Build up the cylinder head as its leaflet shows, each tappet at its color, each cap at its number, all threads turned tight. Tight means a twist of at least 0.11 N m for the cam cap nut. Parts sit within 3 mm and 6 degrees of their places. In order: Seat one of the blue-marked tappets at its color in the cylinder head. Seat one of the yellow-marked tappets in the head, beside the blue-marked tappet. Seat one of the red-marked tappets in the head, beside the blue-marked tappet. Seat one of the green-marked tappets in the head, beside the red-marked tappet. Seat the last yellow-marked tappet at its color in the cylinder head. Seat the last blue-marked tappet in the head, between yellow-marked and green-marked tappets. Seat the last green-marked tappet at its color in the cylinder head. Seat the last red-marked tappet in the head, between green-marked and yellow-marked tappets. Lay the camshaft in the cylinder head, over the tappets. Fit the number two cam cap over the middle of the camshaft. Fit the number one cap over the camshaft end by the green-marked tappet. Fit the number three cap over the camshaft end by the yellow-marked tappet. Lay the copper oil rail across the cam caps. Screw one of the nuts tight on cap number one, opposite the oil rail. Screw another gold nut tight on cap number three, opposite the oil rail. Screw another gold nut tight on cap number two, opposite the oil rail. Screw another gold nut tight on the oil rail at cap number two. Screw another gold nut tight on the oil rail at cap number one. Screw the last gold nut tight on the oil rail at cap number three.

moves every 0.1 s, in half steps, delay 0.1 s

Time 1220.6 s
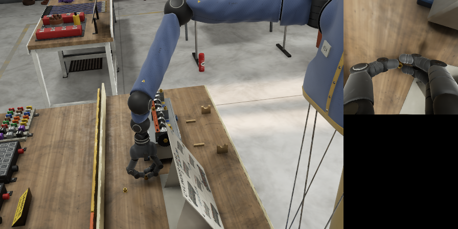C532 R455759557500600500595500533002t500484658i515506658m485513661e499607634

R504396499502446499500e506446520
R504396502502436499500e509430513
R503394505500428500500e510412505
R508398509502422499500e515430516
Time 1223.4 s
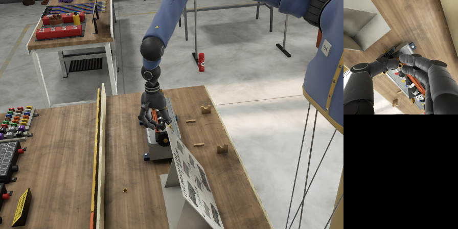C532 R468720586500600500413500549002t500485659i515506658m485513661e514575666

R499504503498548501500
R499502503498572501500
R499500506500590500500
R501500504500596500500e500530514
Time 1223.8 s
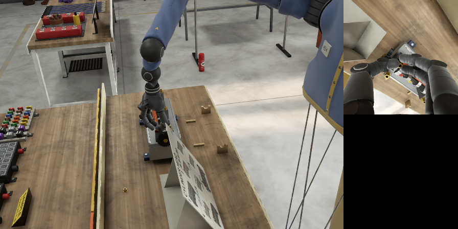C532 R467721587500600500433500574001t500485659i515506658m485513661e514578668

R501500504500598500500
R503500505500598500500
R504498507501598502500e504530517
R506498506501598502500e504526517
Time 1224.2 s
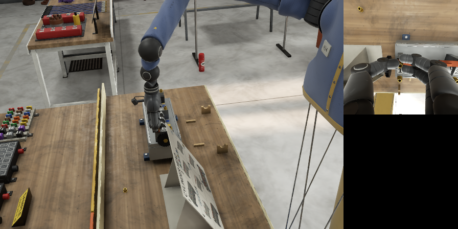C532 R467721588500600500499500600001t500485659i515506658m485513661e514584672

R507498503499598503500e504528517
R508500502498598501500
R510498501500600500500
R510498501500598500500e502524511
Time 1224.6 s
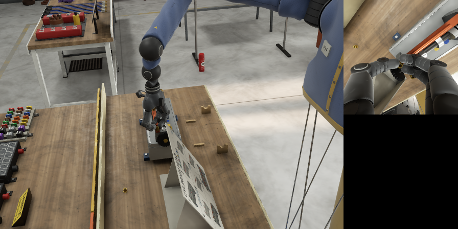C532 R467721590499600500567501575001t500485659i515506658m485513661e516589676

R511500498500596500500e502520511
R511500498500594500500e502524511
R509498496500594500500e503526508
R509498496500594500500e502526506
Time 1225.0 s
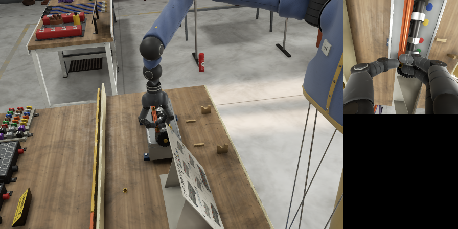C532 R469721590500600500599500512001t500485659i515506658m485513661e516594678

R510498493500594500500e502524506
R507498493500594500500e499522503
R507498493500594500500e499524503
R506500491501594502500e499522503
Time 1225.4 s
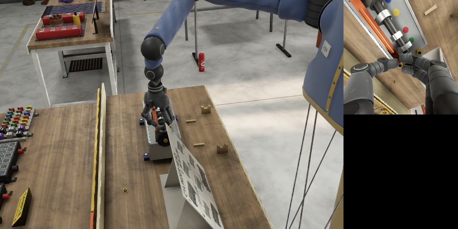C532 R470721590500600500583500444001t500485659i515506658m485513660e517598680

R506500491501594502500e498522501
R503498491498594501500e498522501
R503500491498594501500e500520500
R502500492500594500500e496510498
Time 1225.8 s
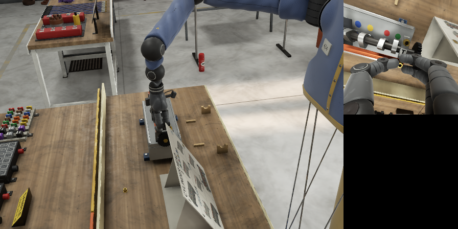C532 R471721588500600500527500404002t500485660i515506658m485512660e517602680

R501500490500594500500e499524498
R501498490498594501500e501532502
R499498491498596501500e500524500
R498500494500596500500e498518497
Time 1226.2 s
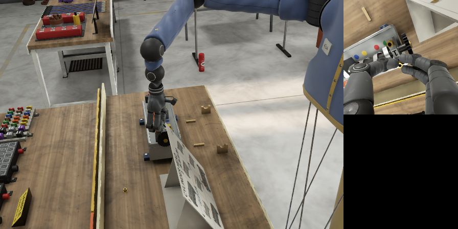C532 R471721587500600500457500410002t500484660i515506658m485512660e517606680

R498500494500596500500
R497500495498598501500
R497500495498598501500e500516500
R496500498500596500500
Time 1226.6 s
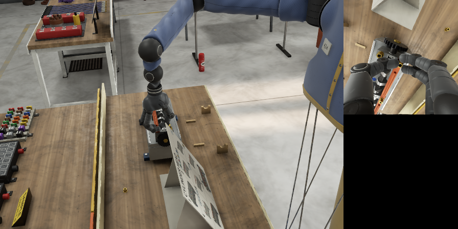C532 R469721586500600500408500461002t500485659i515506658m485512660e516610679

R498500497500572500500
R501498497500534500500
hold
hold
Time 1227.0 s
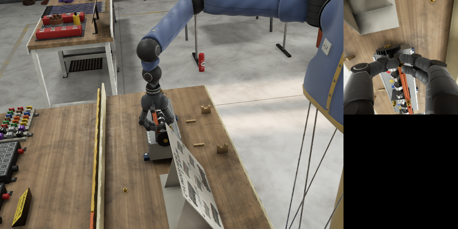C532 R468721586500600500401500512002t500485660i515506658m485512660e516612679

R505500497500476500500t500504498i500499500m500493497e500486500
R508500497500452500500t500501499i500499500m500498499
R509498499500428500500t500499500i500501500m500501500e501486502
R509498499500412500500t500497500i500503500m500502500
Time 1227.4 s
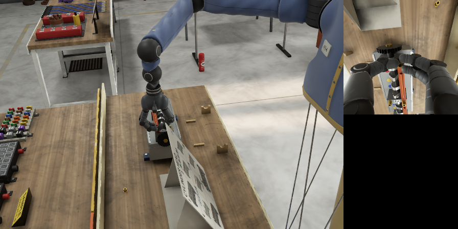C532 R469721586500600500400500496001t500485659i515505658m485513660e516610678

R510498501500404500500t500496500i500505500m500504500
R511500502500402500500i500507501m500503500e502484503
R508496502500404500500t500499500i500507502e501478502
R507494503500404500500t500501500i500506502
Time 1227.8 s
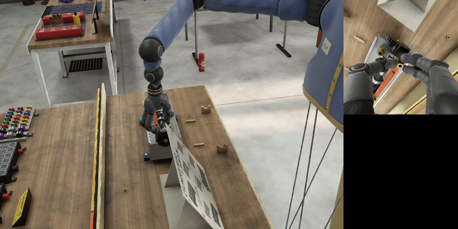C532 R470722586500600500426500433009t500481659i515510658m485516660e516606679

R508498505502404499500
R503494505500404500500t500501499e501482502
R503498505500404500500
R502496506500404500500i500501500
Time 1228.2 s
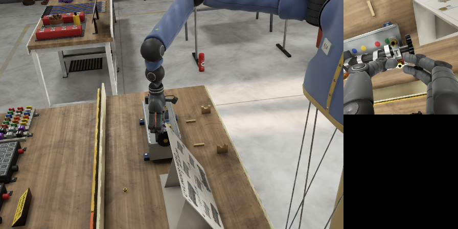C532 R471722588500600500489500401011t500482659i515515660m485516660e516602679

R502500506502404499500e502488499
R499494506502404499500
R501496504503402501500e501482497
R497494502500402500500
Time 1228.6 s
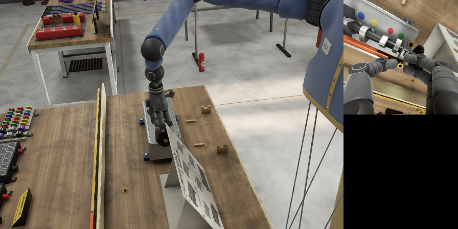C532 R471722589500600500557500418011t500482658i515516660m485516660e517599679

R498498501500404500500e498484494
R497496502500404500500
R496496501500404500500
R496498501502404499500e495482489
